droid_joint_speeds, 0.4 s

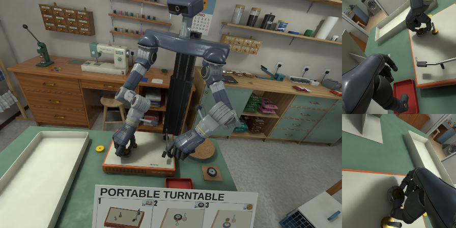R joints 4 48 -49 77 6 -87 54, 593 -33 64, 1 1 -100, 98 -19 0, 14, tips 17 26 107, 17 67 108, 6 43 74, -10 41 65, -21 39 58. L joints 40 58 -46 80 65 -87 -30, 570 209 152, 0 -1 -100, -65 76 -1, 39, tips 15 -10 115, 15 -84 116, 6 -43 74, -10 -40 66, -21 -39 60. Torso joints 571. Base. Camera 1001 256 634, -80 -21 -56, -35 93 14

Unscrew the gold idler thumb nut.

[-0.53, 0.27, 0.22, -0.63, -0.30, -0.64, 1.22, 0.93, 0.003, 0.014, 0.001, 0.004, -0.012, 0.000, 0.000, 0.000, 0.000, 0.000, -0.002, 0.002, 0.000, 0.000, 0.000, 0.00, 0.00, 0.00, 0.01, 0.00, 0.00, 0.01, 0.59, 0.000, 0.000, 0.000, 0.000, 0.000, 0.000, 0.000, 0.000, 0.000, 0.000, 0.000, 0.000, 0.000, 0.000, 0.000, -0.002, 0.000, 0.000, 0.000]
